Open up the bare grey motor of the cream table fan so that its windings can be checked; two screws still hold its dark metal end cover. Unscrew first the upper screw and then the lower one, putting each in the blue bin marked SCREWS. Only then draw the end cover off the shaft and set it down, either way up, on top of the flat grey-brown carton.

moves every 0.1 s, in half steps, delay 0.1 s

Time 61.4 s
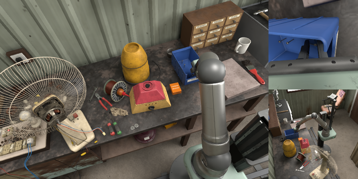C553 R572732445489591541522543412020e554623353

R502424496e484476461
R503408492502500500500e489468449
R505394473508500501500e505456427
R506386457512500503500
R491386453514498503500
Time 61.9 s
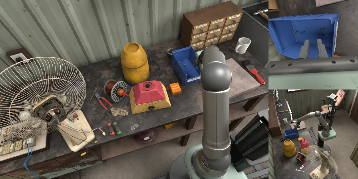C553 R573709440489589545522547414020e553616341

R469394453514494503540
R439408456512492503540
R414424463512490503540
R393444473512486501540
R383462476510484499540
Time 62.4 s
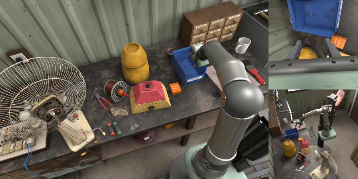C553 R554682428482581556528559424090e561605309

R375470479510484499520
R375474477510486501500
R379474472510486501500
R378474468510486501500
R380472464512486503500
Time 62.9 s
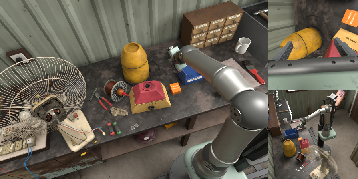C553 R523675421475576560537565434110e562605303

R381474460512486503500
R383474454512486503500
R384474448514486503500
R390476443515486505500
R393476437517486506500
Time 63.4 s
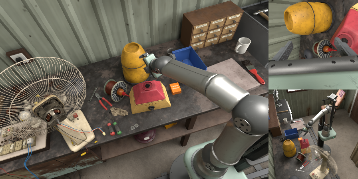C553 R491667409465567566543574448110e562605299

R396476430517488506500
R400476424517488506500
R407476417519488506500
R414478408519490508500
R424480401519492510500
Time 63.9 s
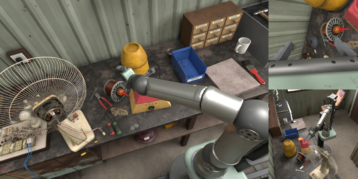C553 R463661387454553571544583467110e561605296

R427480399521492510500
R431480396521492510500
R433482394519492510500
R435480394519492510500
R433480394521492510500
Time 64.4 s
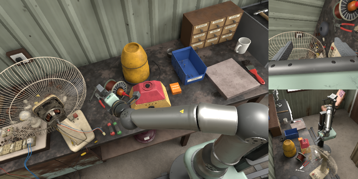C553 R443655358444534576538592487110e560605294

R429484397521492512500
R425486399519492512500
R422488403519494510500e417514537
R420490408519494510500
R424492423517494510500
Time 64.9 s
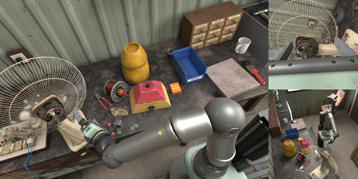C553 R423651330437513576529596507110e544606301

R435494434515494509500
R449496451513496507500
R462498466509498505500
R480500482504498504500
hold
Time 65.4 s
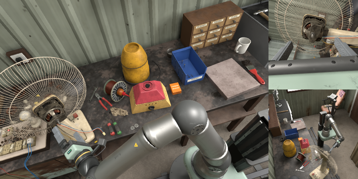C553 R408650315434500575522596519110e524613304

hold
hold
R486498516500500498484
R471498533498500498500
R462500544498500498500
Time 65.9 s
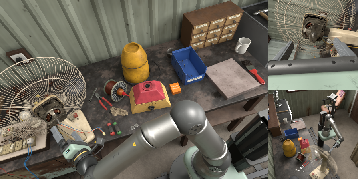C553 R405650318433501575522596519094e521614306

R459500546498500498500
R459498546
R460500544e476516525
R469500535
R477502527
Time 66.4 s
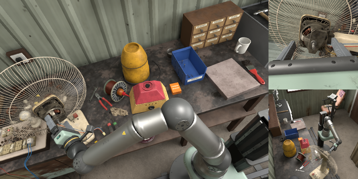C553 R395650330434502575523596518094e516617310

R484500516
R489500513
R491500511
R491500509
R495502507
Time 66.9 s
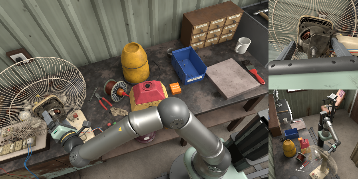C553 R390650334433502575523596518094e513620312

hold
R500500502500500498460
R500500502500500498460
R500498500500500502460
R500498500500500502490
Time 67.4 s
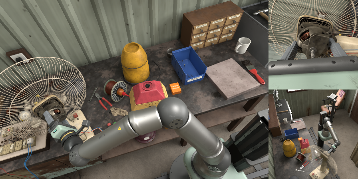C553 R391650334433503575524596517080e513620313

R498496500500500500490
R496496502496500496490
R494496505493498495500
R494496505493498495500
R496496502493500495500
R500498500491502493500
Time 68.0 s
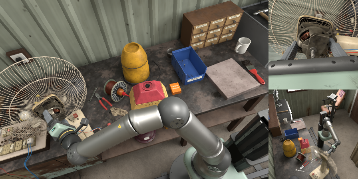C553 R390650335434509574528595513080e513619313

R502500498491502493500
R504502496489504489500
R506502495487504487500
R502502498491504493500
R502502500495502494500
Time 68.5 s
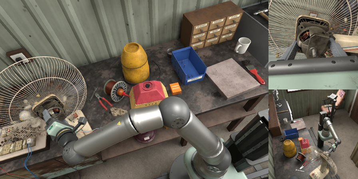C553 R390650334436519575534594506080e514619313

R502502500495502494500
hold
hold
R504498498502500502500
R505496493507498505500
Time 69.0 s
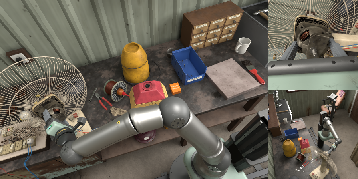C553 R391650334438522575536593503080e514619312

R505494491511496509500
R505494491511496511500
R511494487507496507500
R520494480505498506500
R527494471
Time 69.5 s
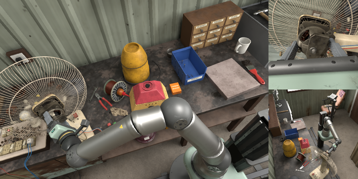C553 R393649332434512574530595511080e516618311

R531496467
R534496462
R541494466e531484489
R561496484498502496500e551476489
R580496512493504493500e575468482
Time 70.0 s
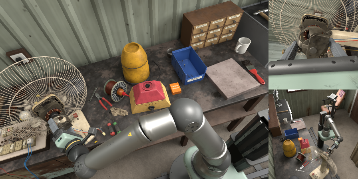C553 R402648323434510574528595512080e522614307

R591500549489506491500
R595506581487508489500
R597510599487510489500
R597514603485510487500
R593518607485510487500
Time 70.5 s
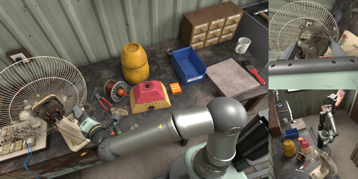C553 R427649338439522576536593501080e547606300

R592518609485510489500
R590520609485510489500
R590520609485510489500
R591520607485510489500
R593520605485510489500
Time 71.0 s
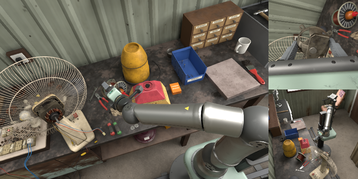C553 R452654368450540577545588484080e562605291

R595524603483512490500
R599526600483514490500
R604526594485514491500
R609528587483514492500
R615530581481516490500
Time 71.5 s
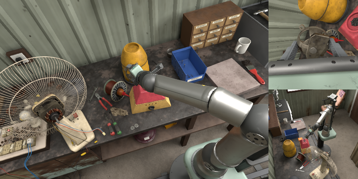C553 R480661397463556574550580465080e565605293

R616532577481518490500
R620534570483518492500
R623536564483518494500
R628538555481520494500
R630538549479522494500
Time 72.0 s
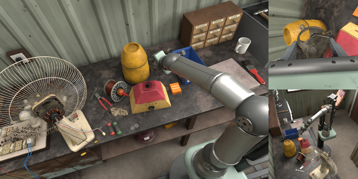C553 R513670417479571568547568444080e564605300

R631540541481524496500
R634542537481524496500
R636542528481524496500
R635542522482524498500
R636544514482526500500e491510553
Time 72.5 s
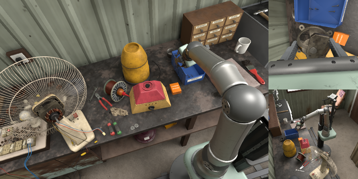C553 R550682429496583556535554423080e558605310

R638544510482526500500
R637544504482526500500
R633544503482526502500
R635544502482528504500
R635544500482528504500
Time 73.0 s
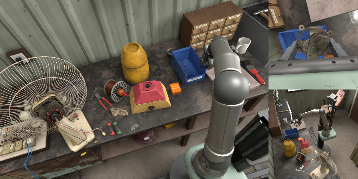C553 R592696431507592538511537408080e558611332

R627542499482526504500
R617540500484522504500
R599534500488518503500
R576526500492516503500
R554516500494512503500
